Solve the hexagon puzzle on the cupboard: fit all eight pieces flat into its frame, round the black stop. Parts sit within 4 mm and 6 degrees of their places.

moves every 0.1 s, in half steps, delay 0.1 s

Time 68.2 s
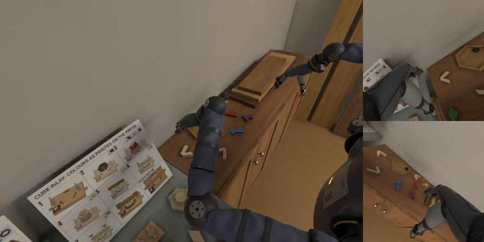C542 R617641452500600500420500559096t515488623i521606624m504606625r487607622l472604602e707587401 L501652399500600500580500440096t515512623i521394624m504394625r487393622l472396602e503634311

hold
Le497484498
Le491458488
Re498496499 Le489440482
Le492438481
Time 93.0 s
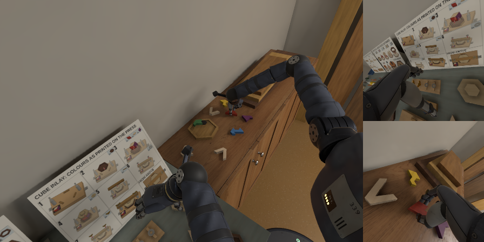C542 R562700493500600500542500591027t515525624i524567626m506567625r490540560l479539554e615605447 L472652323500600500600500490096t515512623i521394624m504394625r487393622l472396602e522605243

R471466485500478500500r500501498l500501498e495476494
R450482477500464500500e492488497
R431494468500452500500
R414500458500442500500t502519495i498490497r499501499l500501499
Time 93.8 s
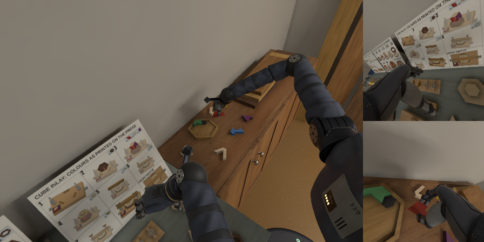C542 R530694478501600500466500594027t515525624i524567626m506567625r490542557l478541551e612611448 L472652323500600500600500490096t515512623i521394624m504394625r487393622l472396602e522605243

R405498456500432503500e458502499
R407498457500434503500e437470490
R408500456499438502500
R422504464499448502500
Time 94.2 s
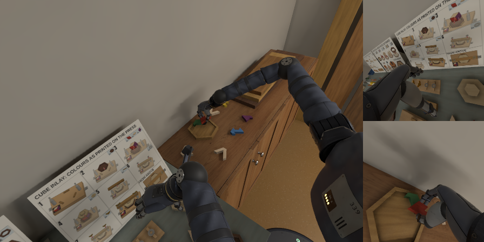C542 R513694470501600500430501571027t516525624i524567626m506567625r490542556l478542551e599607446 L472652323500600500600500490096t515512623i521394624m504394625r487393622l472396602e522605243

R442508474500462503500e445482483
R466508485500476503500e464488488
R485506494499488502500
R494504498
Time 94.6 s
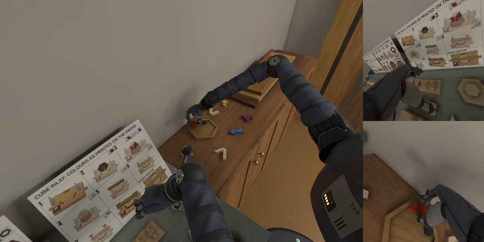C542 R502696464500600500414500551027t516525624i524567626m506567625r490542556l478542551e590605444 L472652323500600500600500490096t515512623i521394624m504394625r487393622l472396602e522605243

hold
hold
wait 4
R501500498
R501502498
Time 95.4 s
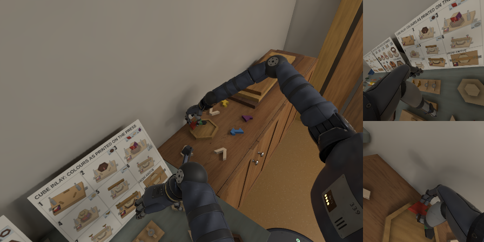C542 R502697464500600500414500551027t516525624i524567626m506567625r490542556l478542551e590605444 L472652323500600500600500490096t515512623i521394624m504394625r487393622l472396602e522605243

R501504498
R501508498500498500500
R501508498
R502510501
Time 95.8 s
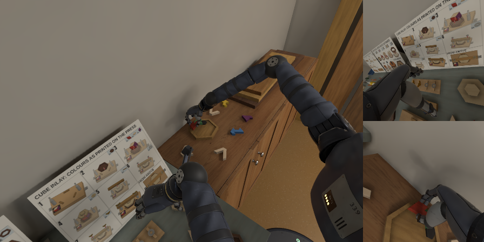C542 R502698464500600500413500550027t516525624i524567626m506567625r490542556l478542551e590605444 L472652323500600500600500490096t515512623i521394624m504394625r487393622l472396602e522605243

R502510501
R500508500
R500508500
R500510500
